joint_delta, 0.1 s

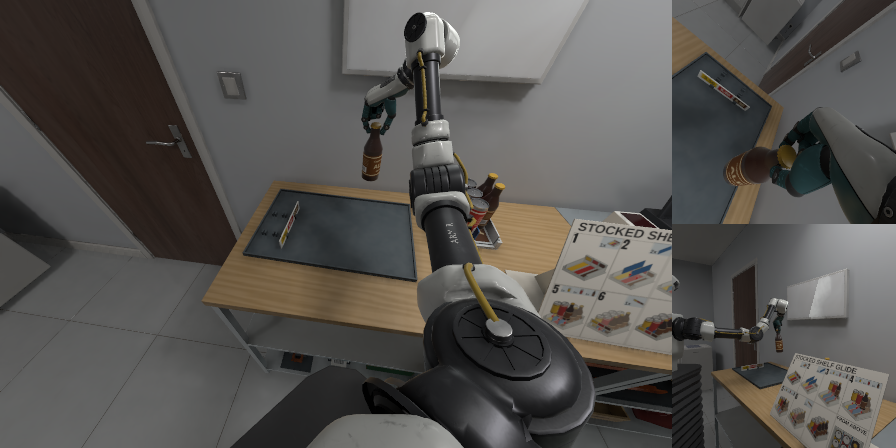R joints 70 52 69 60 -113 -46, 490 -565 347, 10 -12 -99, 81 59 1, 12, tips 15 28 124, 15 66 125, 7 45 63, -10 43 56, -22 42 51. Torso joints 357. Base. Head -40 43. Camera 71 -60 602, 54 -47 -70, -64 -77 2

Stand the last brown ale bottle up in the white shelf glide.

R500504501504500500488t501518494i503482494r500500500l500500500 B497495477 E501500
